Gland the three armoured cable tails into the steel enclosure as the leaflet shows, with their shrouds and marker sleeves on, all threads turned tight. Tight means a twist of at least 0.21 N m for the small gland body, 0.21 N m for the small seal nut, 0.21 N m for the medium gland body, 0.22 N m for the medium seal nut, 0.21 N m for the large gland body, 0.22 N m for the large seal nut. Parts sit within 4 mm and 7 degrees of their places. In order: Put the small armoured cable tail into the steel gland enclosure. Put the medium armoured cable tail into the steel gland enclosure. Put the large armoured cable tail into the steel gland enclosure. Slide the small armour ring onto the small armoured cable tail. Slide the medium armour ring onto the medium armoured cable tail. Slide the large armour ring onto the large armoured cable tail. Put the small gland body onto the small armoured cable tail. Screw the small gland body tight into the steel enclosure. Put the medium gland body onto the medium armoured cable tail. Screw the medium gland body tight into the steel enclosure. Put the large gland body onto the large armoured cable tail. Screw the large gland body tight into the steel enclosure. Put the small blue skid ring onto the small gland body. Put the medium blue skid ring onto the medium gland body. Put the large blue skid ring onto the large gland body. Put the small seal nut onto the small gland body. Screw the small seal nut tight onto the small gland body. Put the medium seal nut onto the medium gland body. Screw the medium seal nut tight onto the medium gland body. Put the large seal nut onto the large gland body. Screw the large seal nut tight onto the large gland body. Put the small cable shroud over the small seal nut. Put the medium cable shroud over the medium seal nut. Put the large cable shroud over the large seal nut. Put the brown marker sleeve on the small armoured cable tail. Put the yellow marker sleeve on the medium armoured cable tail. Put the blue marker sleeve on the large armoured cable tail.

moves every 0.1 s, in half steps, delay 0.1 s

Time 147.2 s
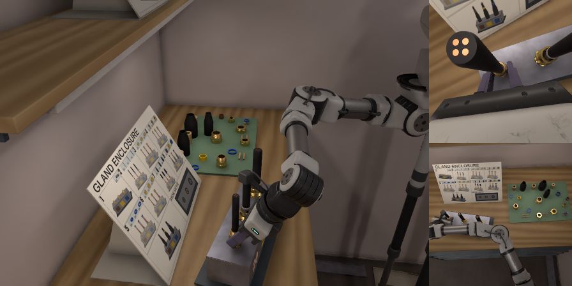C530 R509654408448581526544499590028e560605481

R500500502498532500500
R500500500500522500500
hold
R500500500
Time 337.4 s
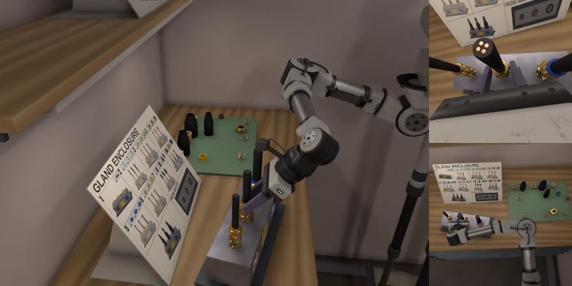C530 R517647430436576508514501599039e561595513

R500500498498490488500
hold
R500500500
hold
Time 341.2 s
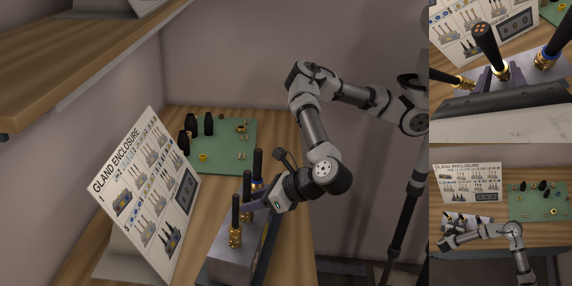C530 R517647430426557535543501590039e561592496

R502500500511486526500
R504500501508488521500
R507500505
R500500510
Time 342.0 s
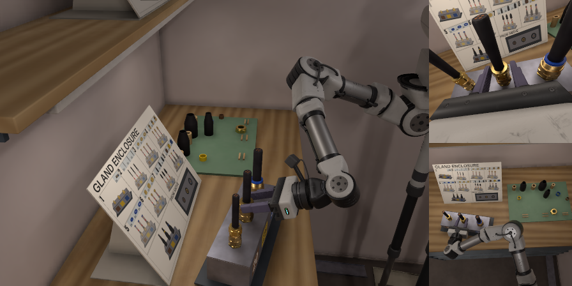C530 R516647431412538529532501595041e562590497

R458506524
R464506517
R474504503
R494502489
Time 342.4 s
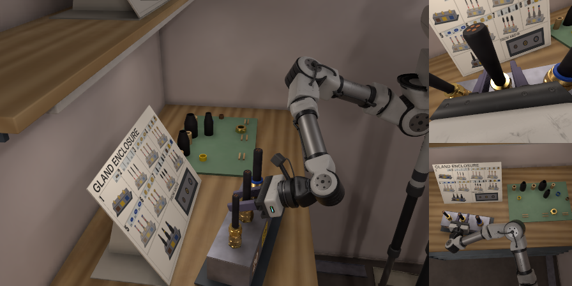C530 R509648433412538530532501595041e562591499

R517498485
R531496482
R539494481
R541494480
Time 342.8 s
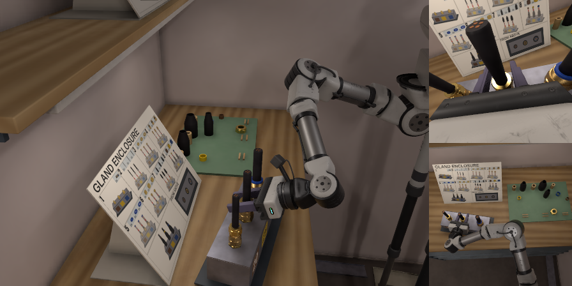C530 R510648432413538531533500594041e562591497

R541494478
R534498486
R523498502
R508500511
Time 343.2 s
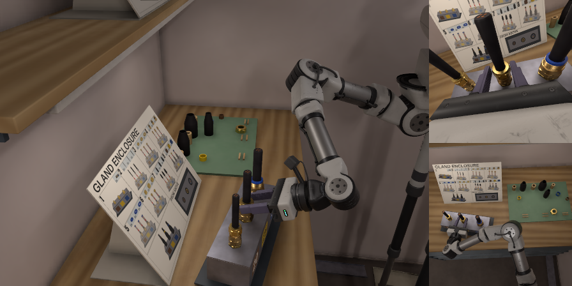C530 R517647430413538531533500594040e562591495

R483502515
R467504518
R459506522
R459506522
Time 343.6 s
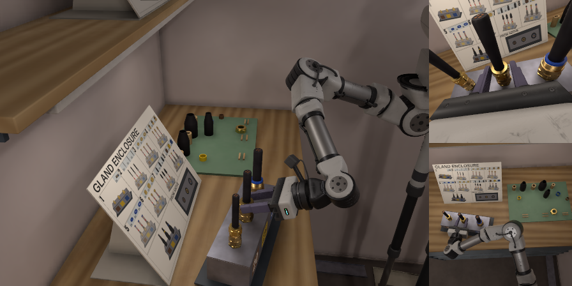C530 R516647431412538529532501595041e562591497

R459506522
R466506514
R476504500
R494502491
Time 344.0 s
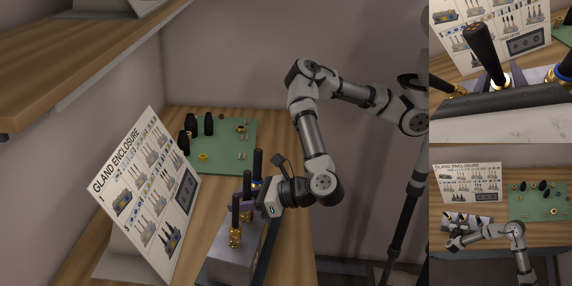C530 R509648433412538529532501595040e562592499

R517500485e503494483
R531496482
R539494481
R541494478
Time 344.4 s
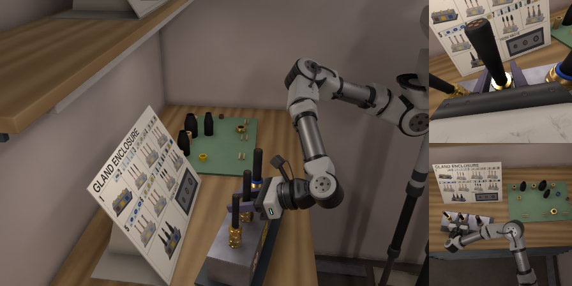C530 R510648432413538531533500594041e562591497

R541494478
R534496484
R521498494
R512498498497496492500
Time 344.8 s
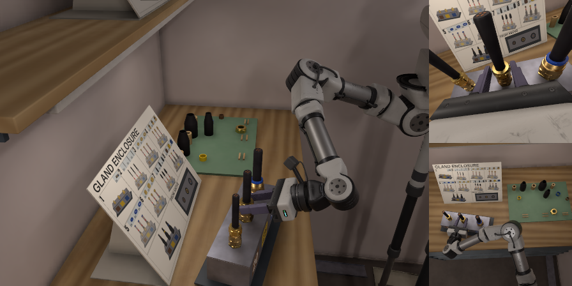C530 R517647430413538531533500594040e562591495

R502500500493492483500
R498500502491488475500
R496500501491486471500
R496502501492486469500
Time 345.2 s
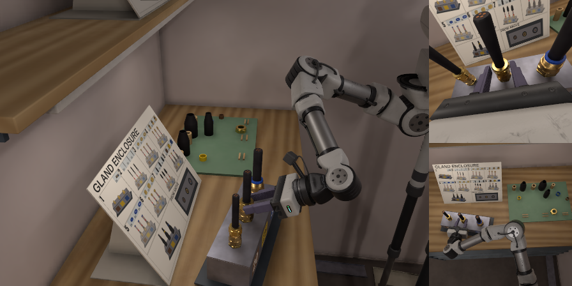C530 R518647430416548524528501596039e562590500

R498502500492486469500e493526552
R496502501493486471500e491536550
R494502501495484470500
R496500499495484470500
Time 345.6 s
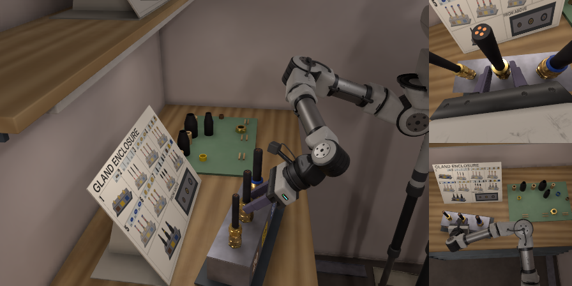C530 R518647430427567513518501598039e561594511

R500500498495486470500
R498502500498490478500
hold
hold
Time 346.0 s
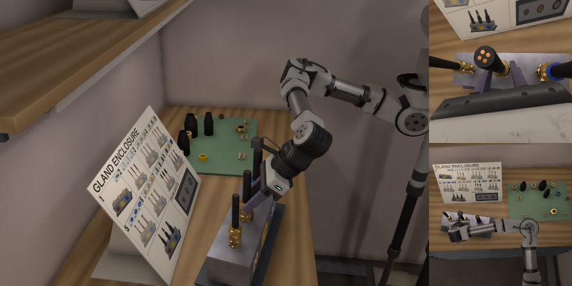C530 R517647430441580504508501600039e561596516

hold
R500500500500500500460
hold
hold
hold
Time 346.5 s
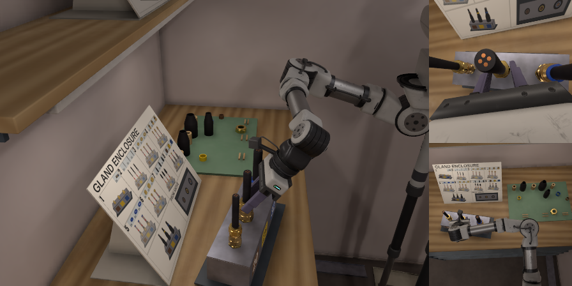C530 R517647430441581504508500600039e561596516

hold
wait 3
R500500500500512500500
R500500500500526500500
R502500502500532500500
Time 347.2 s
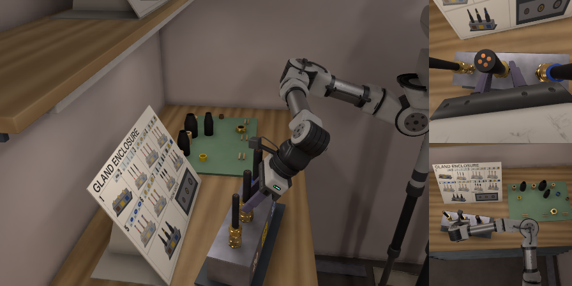C530 R517647430442581506510500599038e561596515

R504500501498532500500
R502500502498532500500
R500500502500532498500
R498500502500532500500
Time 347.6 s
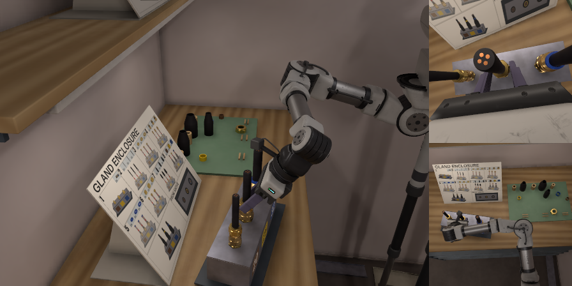C530 R517647430444581518532500595038e560596508

R498500502500532502500
R498500502500532500500
R498500502500528500500
R498500502500518500500
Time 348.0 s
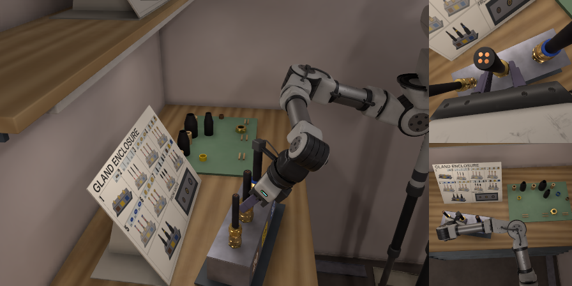C530 R517647430451581531553500585036e560597501

hold
hold
R500500502500508502500
R500500502500520502500e504492479
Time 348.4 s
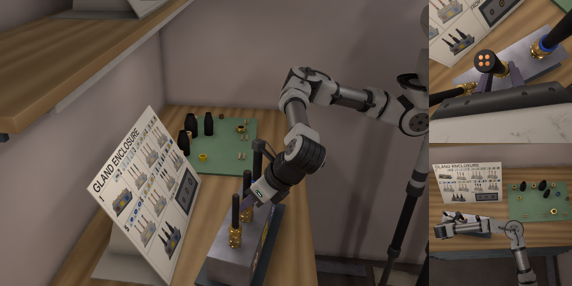C530 R517648430453581535560500580034e560597498

R500500502500526500500e507482472
R500500502500528500500
R501500504500528500500
R502500502500524500500
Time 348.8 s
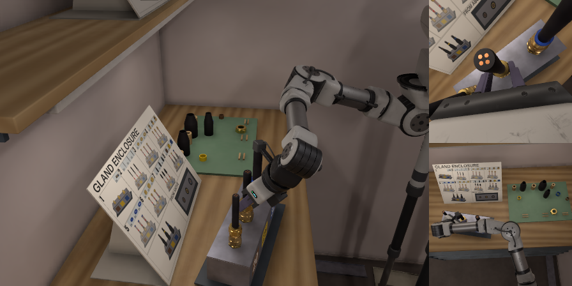C530 R517648431459581542572500570034e561595494

R502500502500516500500
hold
hold
R500500502500504500512
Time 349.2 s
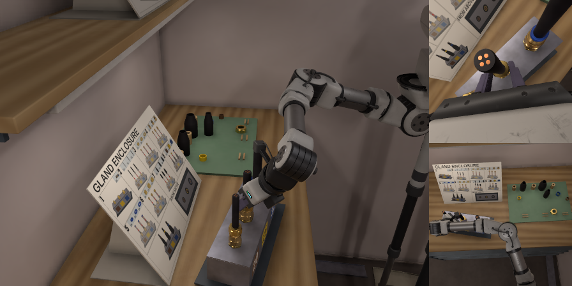C530 R517648431464581546578500562034e561596491

hold
hold
hold
hold
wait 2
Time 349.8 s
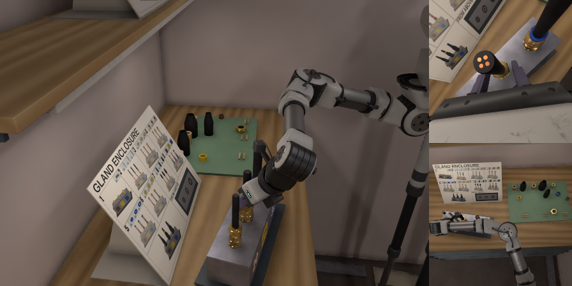C530 R517648431464581546579500561047e561596491

hold
hold
R515486483
R531468468
R544442472
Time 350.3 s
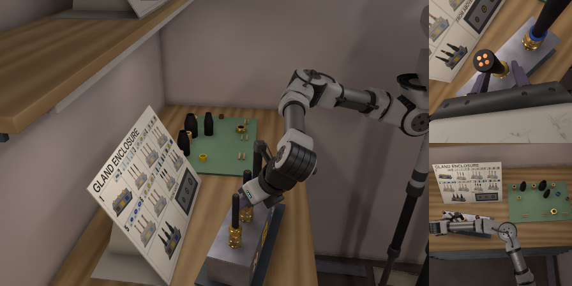C530 R519647430465581546579500561047e561596490

R548420487
R550410505e526436509
R549412522500500500506e533422524
R545424547e531426547
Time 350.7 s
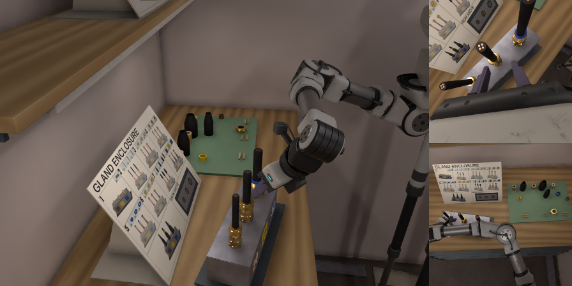C530 R529631427464581546579500561047e565586488

R537438568e527440570
R526462589
R516480601500502498500
R507498606
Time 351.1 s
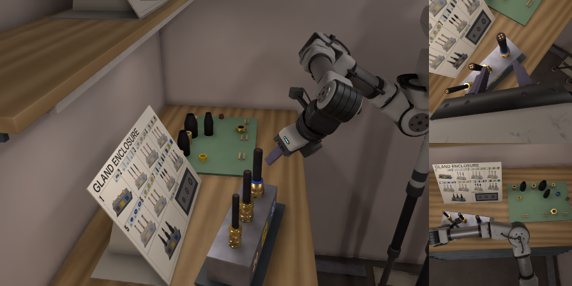C530 R537618440463581546579501562053e571573502

R501508608500500498500e519498604
R500514608e521506602
R497516606e526508599
R497516604e534510595
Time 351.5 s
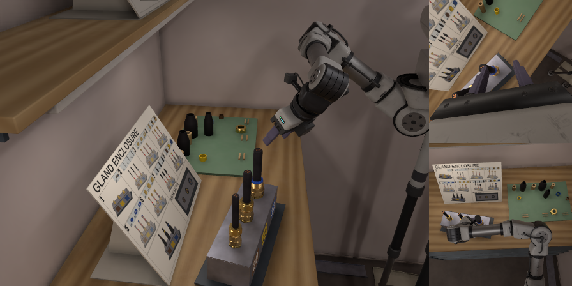C530 R538619463464581546579500562053e575572524

R499514604e539512592
R499514604e543516592
R497514604
R499516606
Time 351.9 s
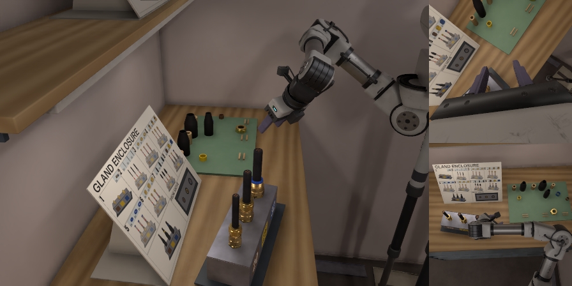C530 R537622485464581546579501562053e583574545

R499516604
R499514604500500500500
R499514604
R499514606e565534567
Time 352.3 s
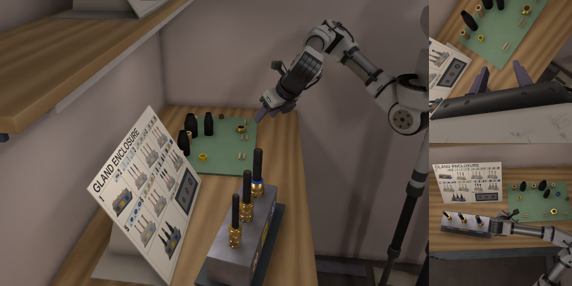C530 R536625508464581545579501562053e595579562

R499514604
R497514604
R497516604
R499518604500500498500
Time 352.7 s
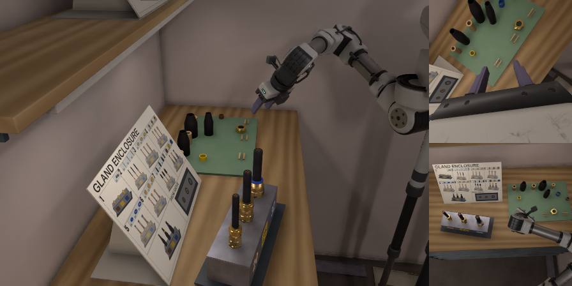C530 R536628530464581545579501562053e610586576

R496520602
R492528601
R491538597
R488548590
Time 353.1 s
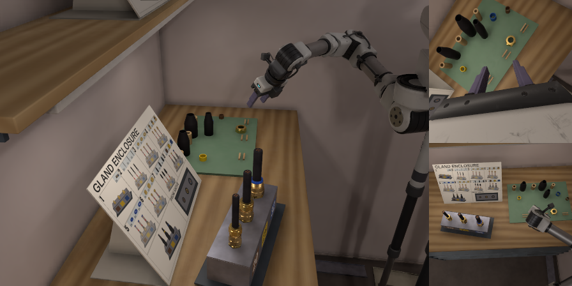C530 R535633552465582545579500562053e623592584

R483558584
R479568575
R478576567
R474582556500498502500
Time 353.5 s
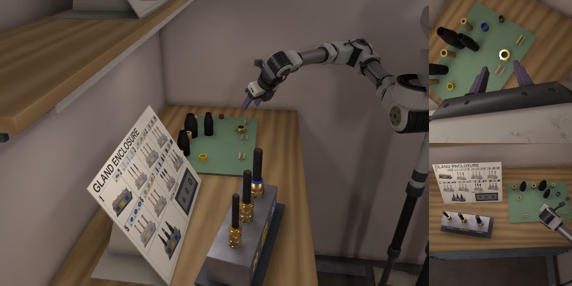C530 R531645571465582545579500561053e630601588

R472586546
R476576533
R481558520
R489530508
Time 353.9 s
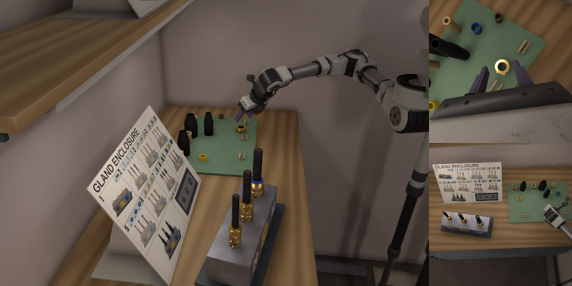C530 R525662581464582544578501562053e629611590

R496510503
hold
hold
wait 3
R500514498500498500500
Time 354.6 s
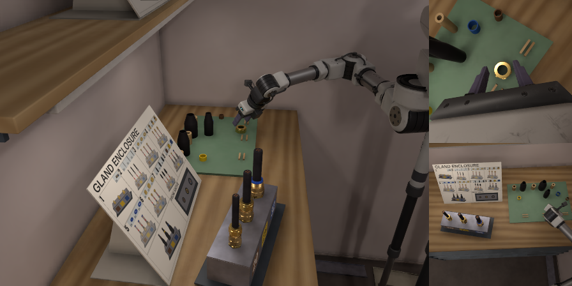C530 R524666582464582544578501562053e628613590

R500530498500496500500
R500536498500496500500
R500530498500496500500
R500520500
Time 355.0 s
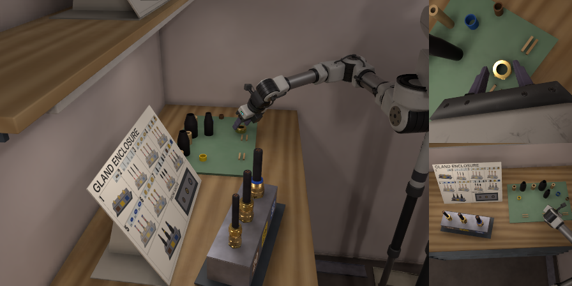C530 R524671582463582544577501564053e628616590

R500512500
R498506500
hold
R500500500
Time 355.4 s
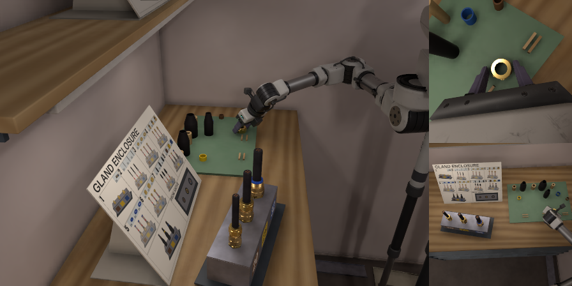C530 R524674582462582543576501564053e628618590

R500500500500500500460
R500500500500500500460
R500500500500500500460
hold
R500500500500500500460
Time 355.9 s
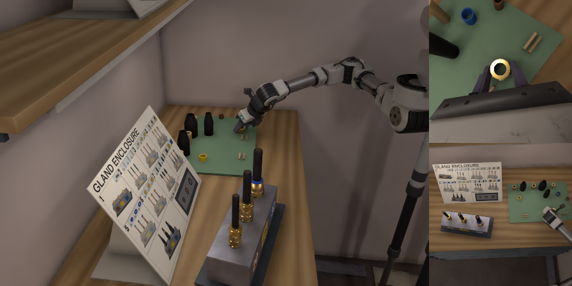C530 R524674582462582543576501565042e628618590

R500500500500500500490
R500500500500500500490
R500500500500500500490
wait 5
R503478485
R506456466
R507438448500498500500
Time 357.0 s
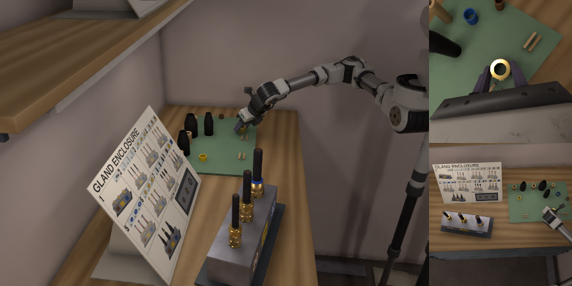C530 R524671580462582543576501565041e628617590

R508430435500496498500
R507428428500494498500
R506432420500492500500
R505438416500490500500
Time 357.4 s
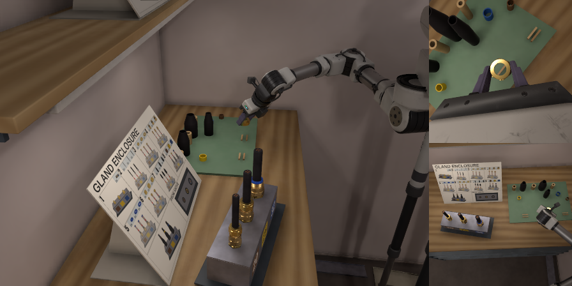C530 R526657566461582542574501567041e625609589

R502444412500488500500
R499450409500486500500
R499456405500484498500
R498460403500482498500
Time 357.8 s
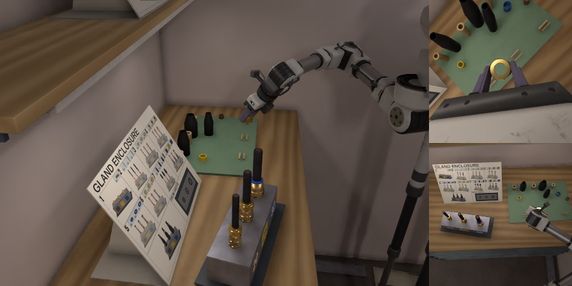C530 R527645547457582539567501574041e619602585

R498462401500480500500
R498464401500480500500
R498464401498482500500
R498462399498482500500
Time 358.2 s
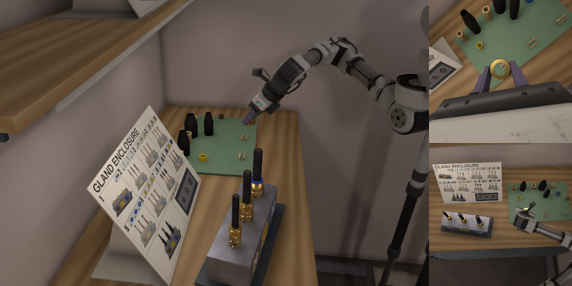C530 R527637525452582532556500583041e609596580

R498464401500480500500
R498464401500480500500
R498464401500480500500
R498462399500480500500
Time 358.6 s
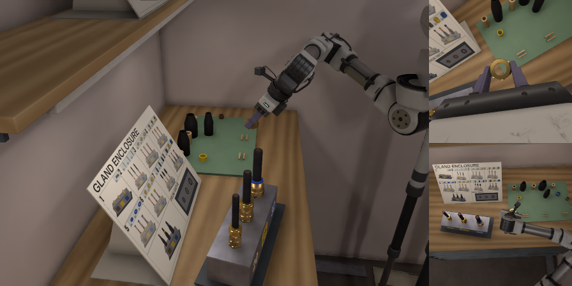C530 R526629504448582525544500590041e598590571

R498462401500482500500
R498462401500482500500
R498464401498480500500
R498466399498478500500e456486439
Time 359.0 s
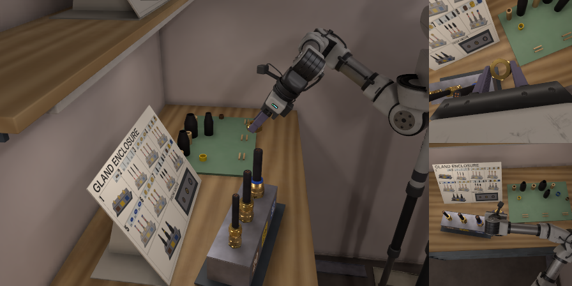C530 R526621482446582518531500595041e587584558

R498468401500478502500e448504438
R499484407500472502500e446528447
R497502419500468500500e458532461
R497516440498468500500
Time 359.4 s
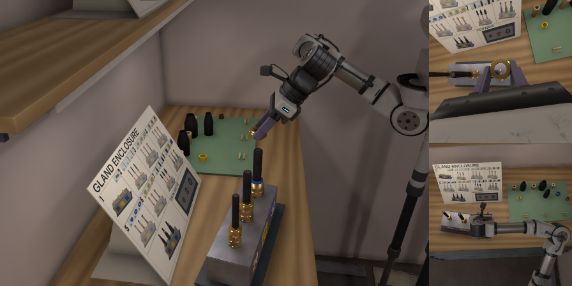C530 R526616462443582507512500599041e577585545

R498520458498472500500
R500514478500482500500
R499506492500494500500
hold
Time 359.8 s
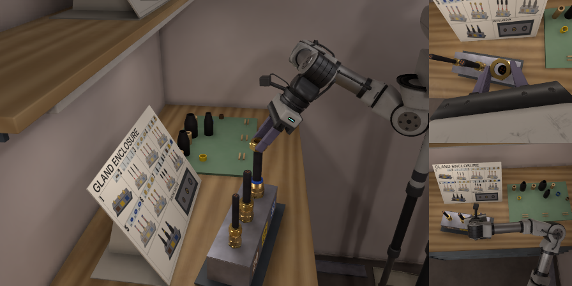C530 R526620454443582497495500600041e573589542

hold
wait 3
R500502502
R501506504
R501514504
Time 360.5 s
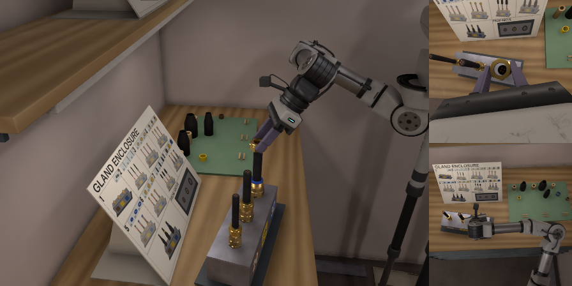C530 R526620454443582497496500600041e573590543

R500520502
R500526500
R502534500
R500546500
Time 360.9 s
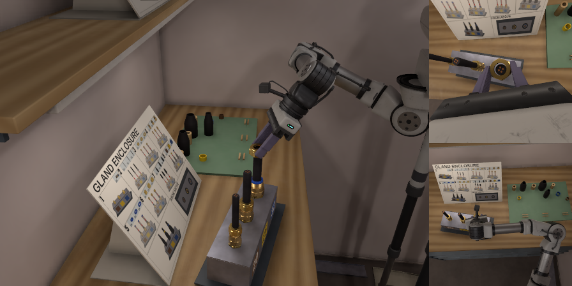C530 R526625454443582497496500600041e573591543

R500558500
R500564500
R500562500
R500554500
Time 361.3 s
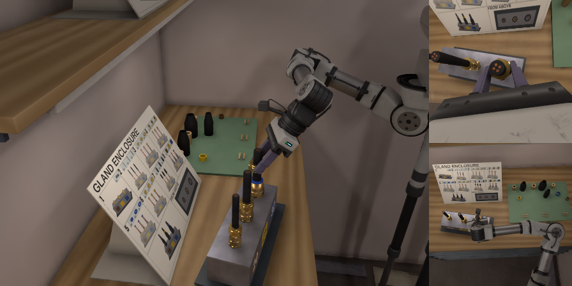C530 R526637454443582497496500600041e571596545

R500544500
R500530500
R500518500
R500508500
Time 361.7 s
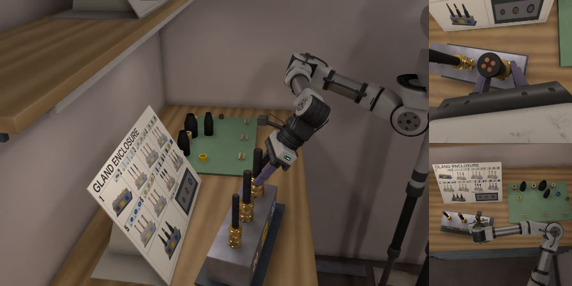C530 R526646454443582497496501600041e570601545

R500502500500502500500
R500502500500514500500
R500502500500528500500
R500502500500534500500
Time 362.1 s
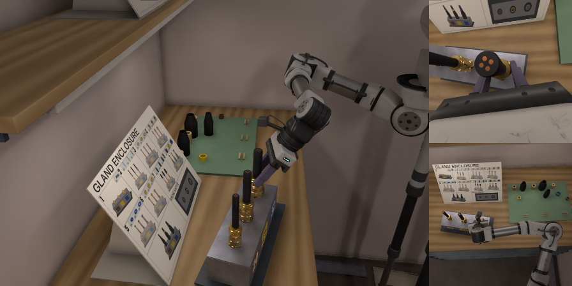C530 R526646455443582501503501600041e570600544

R500502500500536500500
R500502500500536500500
R500502500500536500500
R500502500500534500500
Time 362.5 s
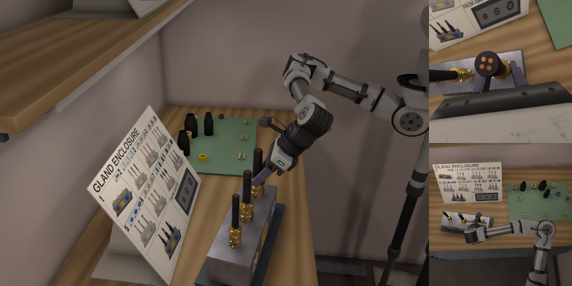C530 R526646455445582516529501596041e566598536

R500502500500532500500
R500502500500520500500
hold
hold
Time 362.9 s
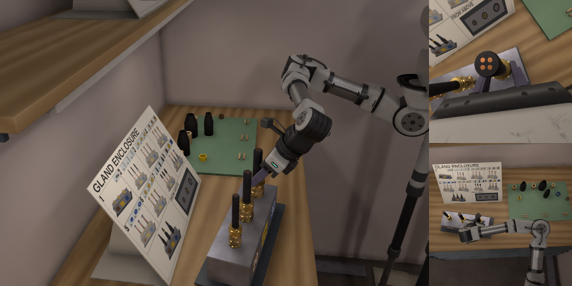C530 R526646455449582526546501589041e564597529

R500502500500500500510
R500502498500500500505
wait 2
R500500500500500502500
R500498502506494511500
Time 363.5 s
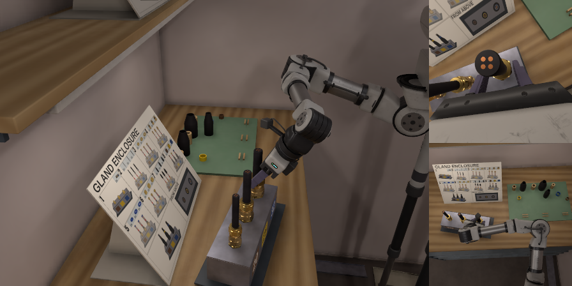C530 R526647455449582526546500589051e564597529

R500496502510486521500
R502496500511484526500
R502498500511484528500
R502500498512482530500
